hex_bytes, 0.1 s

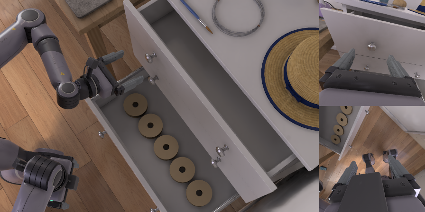R -265 1022 125, 0 100 0, -18 0 -98, 94. L -120 1083 482, 76 34 54, 58 0 -81, 94. Camera 1568, -3 95 31, 100 3 0

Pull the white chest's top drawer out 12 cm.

80080080080080080000080780878E800800800000
